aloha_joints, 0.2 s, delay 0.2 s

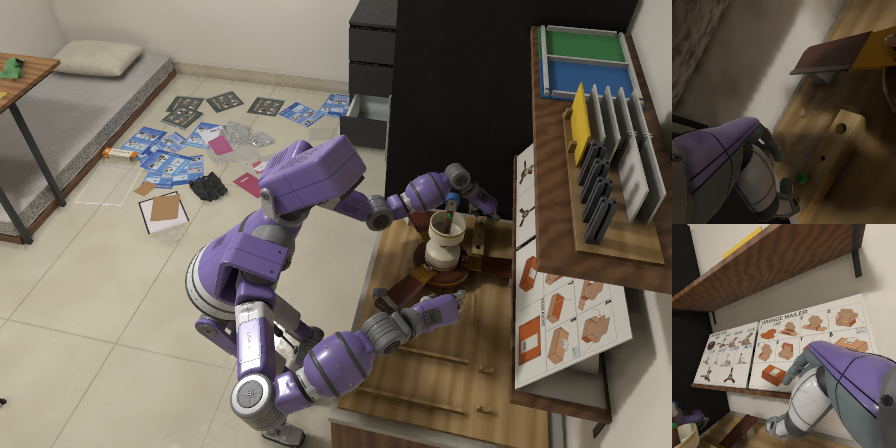R joints 101 75 -57 118 101 -29 41, 522 -154 1185, 18 81 -56, 91 7 40, 32, tips 15 15 124, 15 79 126, 6 43 74, -10 40 66. L joints 70 19 22 68 12 -75 -51, 640 463 874, 9 33 -94, -96 27 0, 14, tips 18 -26 106, 17 -67 108, 7 -44 74, -10 -40 66. Torso joints 410. Base. Camera 454 -946 2181, -17 69 -71, 97 23 -1
[1.222, 0.333, 0.388, 1.191, 0.218, -1.303, -0.895, 0.15, 0.018, -0.026, 0.106, 0.017, -0.067, 0.108, 0.007, -0.044, 0.074, -0.010, -0.040, 0.066, 1.760, 1.315, -0.990, 2.051, 1.759, -0.505, 0.721, 0.33, 0.015, 0.015, 0.124, 0.015, 0.079, 0.126, 0.006, 0.043, 0.074, -0.010, 0.040, 0.066, 0.410, 0.000, 0.000, 0.000]

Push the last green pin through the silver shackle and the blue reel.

[1.204, 0.335, 0.393, 1.132, 0.231, -1.233, -0.915, 0.15, 0.018, -0.026, 0.106, 0.017, -0.067, 0.107, 0.007, -0.044, 0.074, -0.010, -0.040, 0.065, 1.760, 1.315, -0.990, 2.051, 1.760, -0.506, 0.721, 0.33, 0.015, 0.014, 0.124, 0.015, 0.079, 0.126, 0.006, 0.043, 0.073, -0.010, 0.040, 0.066, 0.410, 0.000, 0.000, 0.000]
